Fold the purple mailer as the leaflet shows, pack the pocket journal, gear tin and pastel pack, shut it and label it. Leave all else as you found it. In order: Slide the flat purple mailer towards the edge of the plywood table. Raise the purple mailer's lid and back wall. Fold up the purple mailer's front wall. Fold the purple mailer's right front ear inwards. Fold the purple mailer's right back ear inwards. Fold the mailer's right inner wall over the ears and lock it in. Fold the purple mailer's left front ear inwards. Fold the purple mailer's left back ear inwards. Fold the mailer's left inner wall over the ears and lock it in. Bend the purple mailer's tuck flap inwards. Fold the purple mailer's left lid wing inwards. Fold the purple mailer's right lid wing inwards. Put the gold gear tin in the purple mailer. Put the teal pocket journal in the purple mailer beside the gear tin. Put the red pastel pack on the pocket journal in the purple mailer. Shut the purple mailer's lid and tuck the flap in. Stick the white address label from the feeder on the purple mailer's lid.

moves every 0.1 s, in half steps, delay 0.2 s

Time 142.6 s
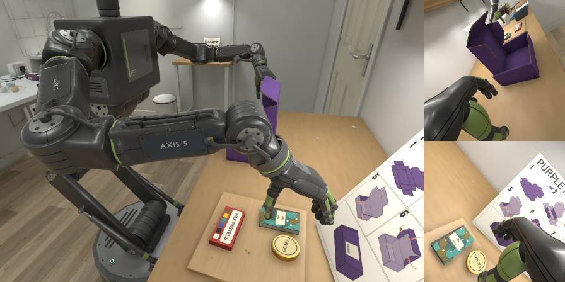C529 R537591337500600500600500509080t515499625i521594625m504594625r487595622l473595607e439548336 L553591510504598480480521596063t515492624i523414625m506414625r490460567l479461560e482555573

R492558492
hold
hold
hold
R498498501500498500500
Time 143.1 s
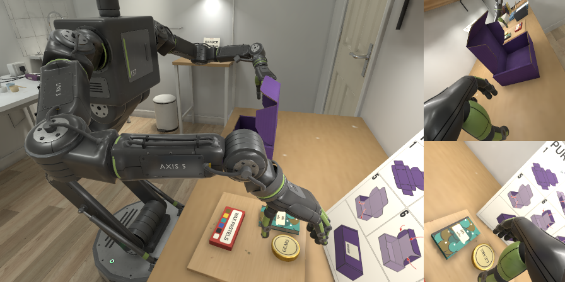C529 R536602336500600500600500509080t515499625i521594625m504594625r487595622l473595607e438552337 L553591510504598480480521596063t515492624i523414625m506414625r490460567l479461560e482555573

hold
R500512500t500502500i500498500m500499500r500499500
R500538500t500507501i500496501m500498500
R499548498t500504500i500495500m500495500r500496500l500496502
R497536499m500495500r500496500
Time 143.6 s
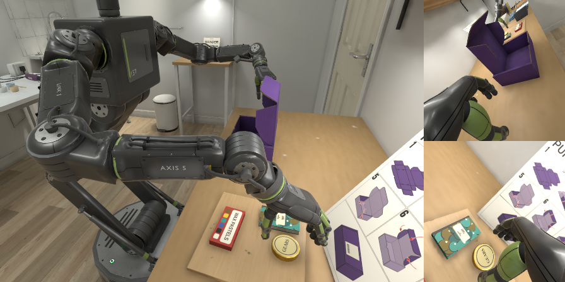C529 R537606336500600500600500510077t515501625i521593626m504594625r487595622l473595607e438554338 L553591510504598480480521596063t515492624i523414625m506414625r490460567l479461560e482555573

R498516501t500501499r500496500
Rm500499500
Rt500507500i500497500m500498500
Rt500502500i500498500m500499500r500493500l500494501
Rt500506500i500496500m500497500r500492500l500493501
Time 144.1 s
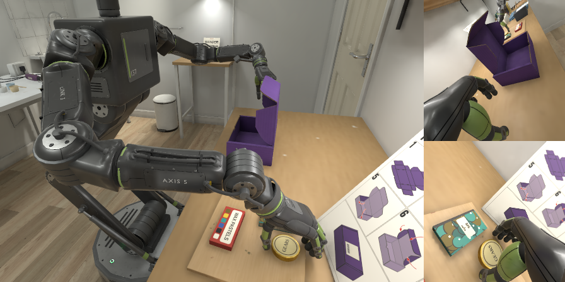C529 R536611336500600500600500510068t515506624i521588625m504589625r487590622l473591608e438556339 L553591510504598480480521596063t515492624i523414625m506414625r490460567l479461560e482555573

R500498500t500509500i500490500m500490500r500491500l500489500
Rt500511500i500488500m500488500r500488500l500489500
R498498501t500511500i500488500m500488500r500495500l500496500
Rt500502500i500501500m500502500
Rt500508499i500500499m500502499
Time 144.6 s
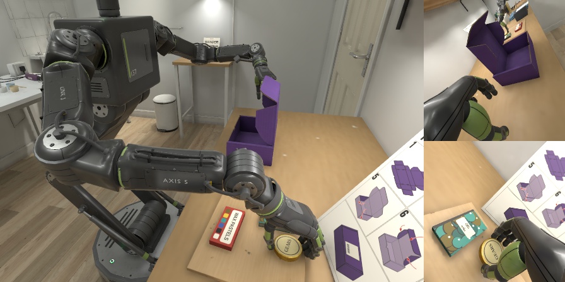C529 R537611336500600500600500510051t515512625i521578626m504579626r487576622l473577609e439556339 L553591510504598480480521596063t515492624i523414625m506414625r490460567l479461560e482555573

Rt501514498i500497499m500501499
Rt501512498m500497499
Rt501512498i500490499m500493499r500497500l500497500
R498496501
R498480501
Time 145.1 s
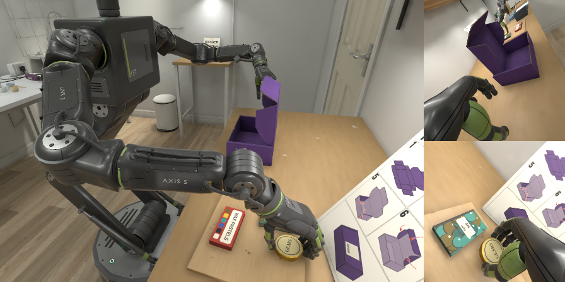C529 R536611336500600500600500510051t515516624i521581625m504582625r487577622l473578609e438556339 L553591510504598480480521596063t515492624i523414625m506414625r490460567l479461560e482555573

R497460499
R497442499
R498438501
R498458501
R498484501
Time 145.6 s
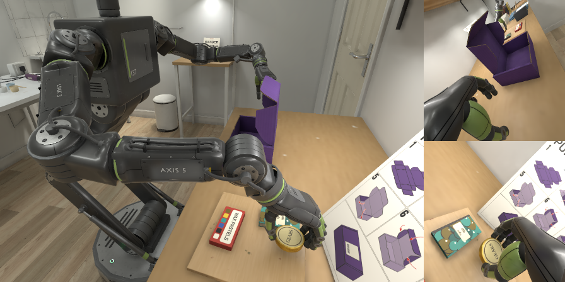C529 R536601336500600500600500510051t515515624i521580625m504581625r487574622l473576609e438552337 L553591510504598480480521596063t515492624i523414625m506414625r490460567l479461560e482555573

hold
hold
R487468527500502500500
R476442558500506500500
R463456589500508500500e470482484
R452484613500508500500
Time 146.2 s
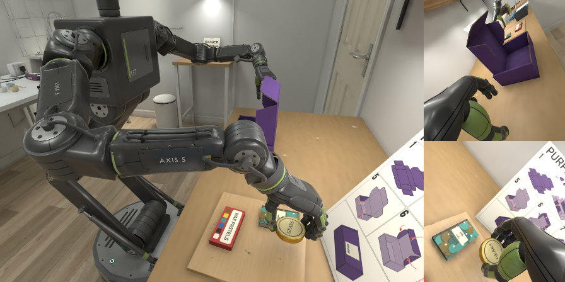C529 R535595340500600500600500509051t515515624i521580625m504581625r487574622l473576609e435550335 L553591510504598480480521596063t515492624i523414625m506414625r490460567l479461560e482555573

R449496623500506500500
R450498625503506501500
R452496624503508501500
R448496626501508502500
R449496623500508500500
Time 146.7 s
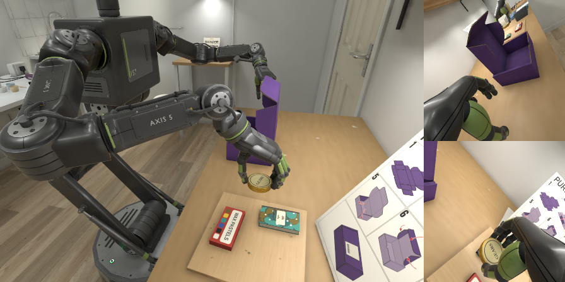C529 R522591371500600500600500502051t515515624i521580625m504581625r487574622l473576609e432551335 L553591510504598480480521596063t515492624i523414625m506414625r490460567l479461560e482555573

R452496624500508500500
R462496628501506502500
R480496630501506502500e595532567
R506496630500504500500
R527494627500502500500
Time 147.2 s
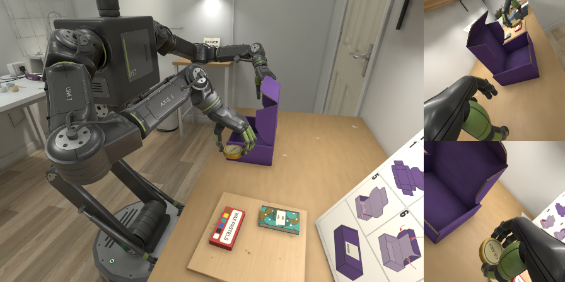C529 R511590402500600500600500495051t515515624i521580625m504581625r487574622l473576609e444559342 L553591510504598480480521596063t515492624i523414625m506414625r490460567l479461560e482555573

R537494625
R539494625500502500500
R539494625e573496617
R541494619501502497500e560486612
R557498600
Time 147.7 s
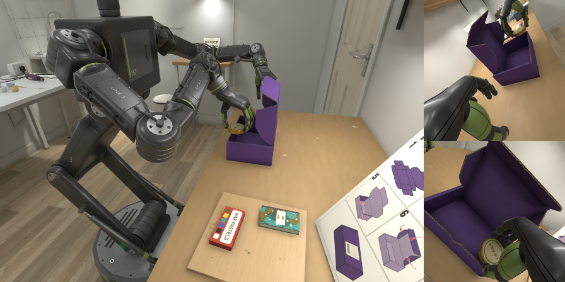C529 R519589438499600500600501492051t515515624i521580625m504581625r487574622l473576609e470564371 L553591510504598480480521596063t515492624i523414625m506414625r490460567l479461560e482555573

R570508575
R571528551e521480556
R557550528e519470529
R534572510e513472505
R514586498e503494497
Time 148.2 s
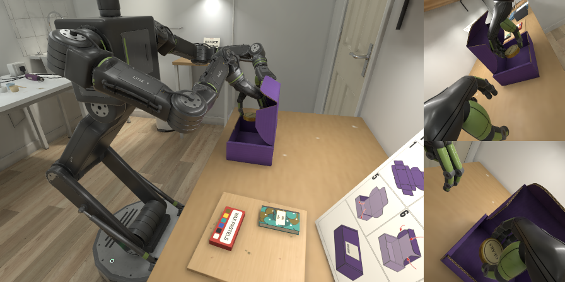C529 R535592463499600499600501491051t515515624i521580625m504581625r487574622l473576609e482559396 L553591510504598480480521596063t515492624i523414625m506414625r490460567l479461560e482555573

R503574492e495514498
R500554494
R498528496
hold
hold
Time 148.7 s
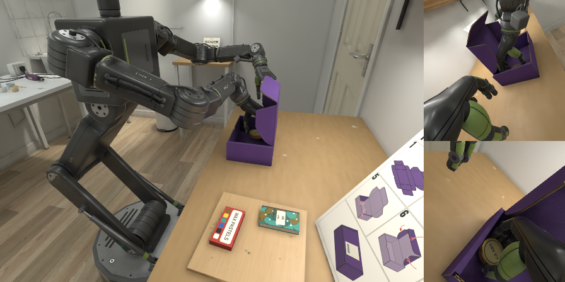C529 R540613464500600500600500491051t515515624i521580625m504581625r487574622l473576609e482559397 L553591510504598480480521596063t515492624i523414625m506414625r490460567l479461560e482555573

Rt500510499i499494499m501496499
Rt500503500i500498500m500499500
R497498499t500499500i500501500m500501500r500501500l500501500
Rt500497500i500503500m500503500r500504500l500504500
Rt500495500i500505500m500505500r500506500l500506500
Rt500489500i500510500m500510500r500514500l500512500
Rt500492500i500507500m500506500r500513500
hold
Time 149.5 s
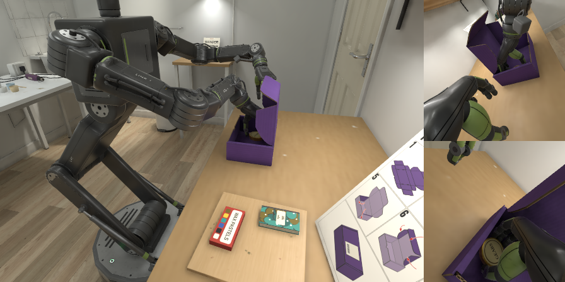C529 R540613464500600500600500491060t515510624i521584625m504585625r487579622l473581610e482559396 L553591510504598479480521596063t515492624i523414625m506414625r490460567l479461560e482555573

Rl500503499
hold
hold
hold
R497494499t500501500
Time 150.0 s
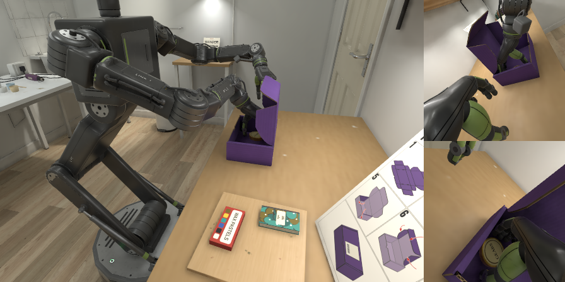C529 R540613464500600500600500491072t515503624i521590625m504590625r487590622l473591608e482559396 L553591510504598479480521596063t515492624i523414625m506414625r490460567l479461560e482555573

R497490499
R497478499
R499442498
R496408495t500499500i500501500m500501500r500501500l500501500
R466408490500498500500e512456478
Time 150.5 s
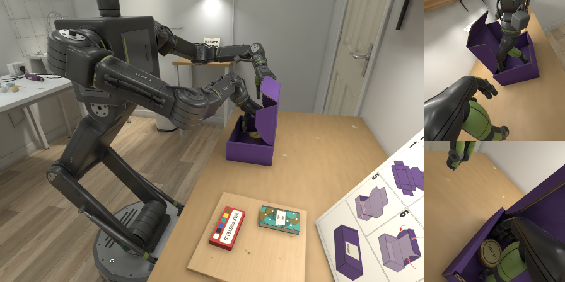C529 R540606464500600500600500491071t515504624i521590625m504590625r487590622l473592608e483557396 L553591510504598479480521596063t515492624i523414625m506414625r490460567l479461560e482555573

R433424480500494500500t500497500i500503500m500502500r500503500l500503499e503468460
R408444462500490500500m500502500
R400462442498486501500m500502500
R419482410499486503500
R444496382499486503500t500498500i500501500m500502500r500501500l500501500e442494377
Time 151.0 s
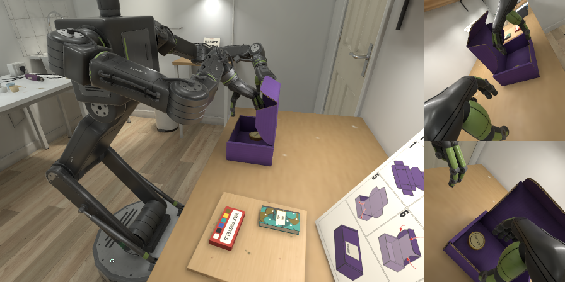C529 R523588456501600500600499498076t515501624i521593625m504592625r487593622l473594607e482551382 L553591510504598479480521596063t515492624i523414625m506414625r490460567l479461560e482555573

R455504367501486502500
R457504366501486502500i500502500r500502500l499501499
R458502368501484502500m500501500l499502499
R462504368499482503500t500499500
R487506371499470503500e372460412
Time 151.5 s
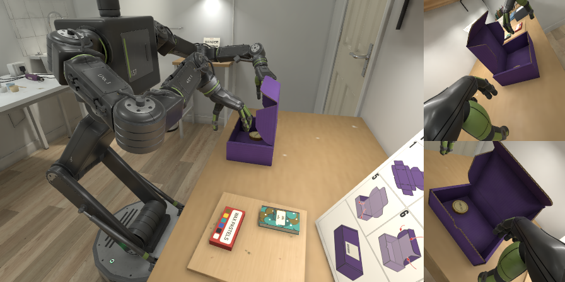C529 R510588422501600500599499512080t515499624i521594625m504594625r487595622l473593608e458549347 L553591510504598479480521596063t515492624i523414625m506414625r490460567l479461560e482555573

R513510375501456502500e390454438
R536510388500452500500e426460462
R546508407500450500500e472474486
R552508416500450500500
R552508416500450500500
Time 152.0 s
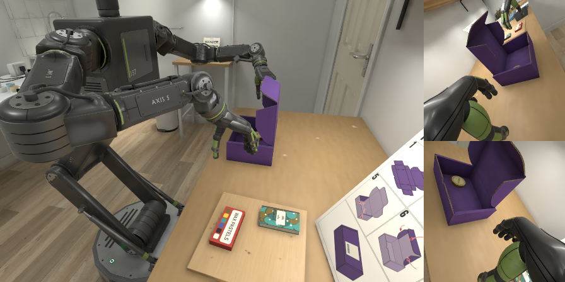C529 R514591391499600500587501549081t515498624i521595625m504595625r487595622l473593608e434539332 L553591510504598480480521596063t515492624i523414625m506414625r490460567l479461560e482555573

R550508418499448498500
R548508422499448498500
R542508428499452498500
R541506433499456498500
R540508434497458499500
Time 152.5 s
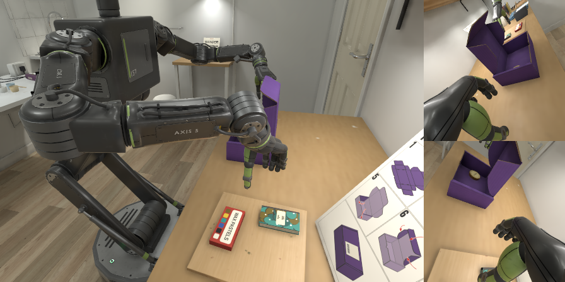C529 R528594368500600501556500583081t515498624i521595625m504595625r487595622l473593608e444542337 L553591510504598480480521596063t515492624i523414625m506414625r490460567l479461560e482555573

R533524445497466499500
R526540454498472501500
R516536470498482501500
R504514488
R498502494
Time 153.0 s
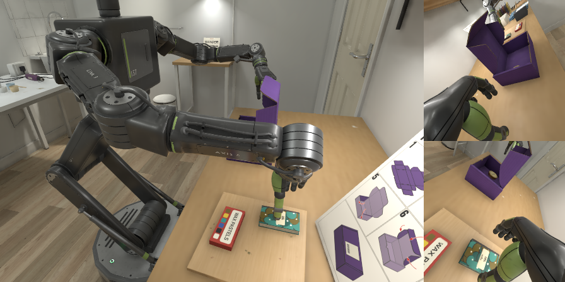C529 R537601355499600501529499596081t515498624i521595625m504595625r487595622l473593608e463544350 L553591510504598480480521596063t515492624i523414625m506414625r490460567l479461560e482555573

hold
Rt500501500i500499500m500499500r500499500
R496516500
R494542500499502498500t500503500i500498500r500500499l499500500
R494546500t500506500i500495500m500495500r500496500l500498501
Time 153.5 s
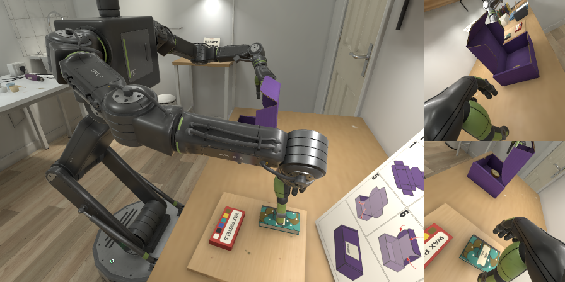C529 R537603355500600500529500596080t515499624i521594625m504594625r487595622l473593608e464544351 L553591510504598480480521596063t515492624i523414625m506414625r490460567l479461560e482555573

R496532500t500505501i500497501m500499500r500495500
R497516499t500510501i500495501m500497500
Rt500503500i500498500m500499500
Rt500506500i500496500m500498500
Rt500497500i500503500m500499500r500498500l500499500
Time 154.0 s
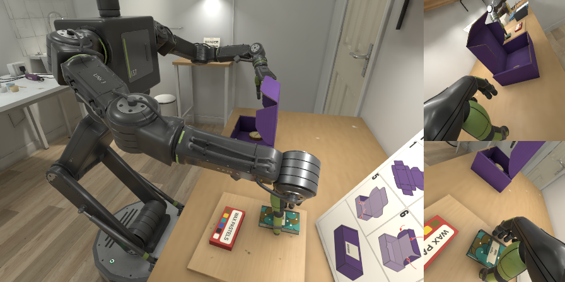C529 R536611355500600500530500596066t515508625i521588626m504591625r487590622l473591609e464548352 L553591510504598480480521596063t515492624i523414625m506414625r490460567l479461560e482555573

Rt500503500i500499500m500498500r500494500l500495501
Rt500504500i500495500m500494500l500494500
Rt500509500i500491500m500488500r500488500l499488500
Rt500510500i500490500m500488500r500488500l499489500
Rt500498500i500498500r500497500l500495500
Rt500504499i500501499m500502499l500503500
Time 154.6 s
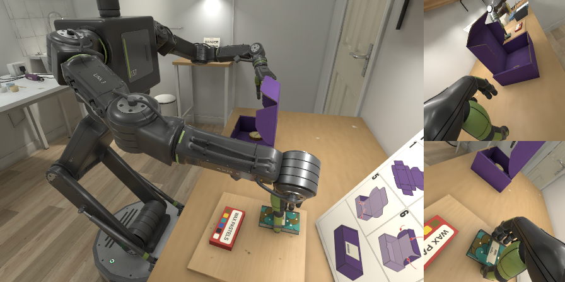C529 R536611355500600500530500596056t515512625i521583626m504582626r487581622l473580609e464548352 L553591510504598480480521596063t515492624i523414625m506414625r490460567l479461560e482555573

Rt499511498i500499499m500502499
Rt500516498i500496499r500498499
R498500501t499512499m500498500r500498499
Rt500513499i500491500m500494500l500498500
R496488502
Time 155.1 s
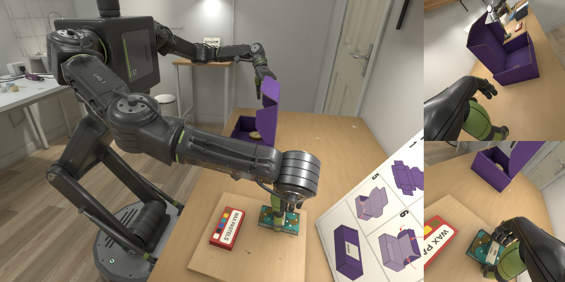C529 R536611355500600500530500596055t516513624i521583625m504583625r487581622l472580609e464548352 L553591510504598480480521596063t515492624i523414625m506414625r490460567l479461560e482555573

R496470502
R497450499e494474485
R497436499t501512498i499492499m500494499r500499500l500496500
R496446500
R496474502
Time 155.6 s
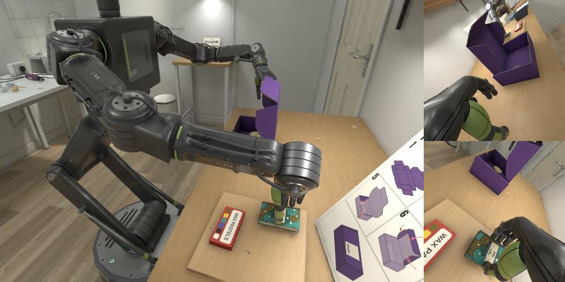C529 R536604355500600500530500596047t515518624i521579626m504580625r487579621l472579609e462544349 L553591510504598480480521596063t515492624i523414625m506414625r490460567l479461560e482555573

R498494501
hold
hold
R493482509500512500500
R483456522500528500500
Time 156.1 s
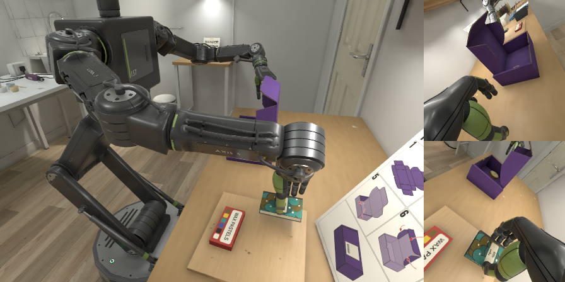C529 R536599355500600500530500596046t515517624i521579625m503579625r487578621l472575609e461542348 L553591510504598480480521596063t515492624i523414625m506414625r490460567l479461560e482555573

R472452536500540500500
R461472551500546500500
R455492564500548500500
R453496569502550499500e432484468
R451496575502552499500
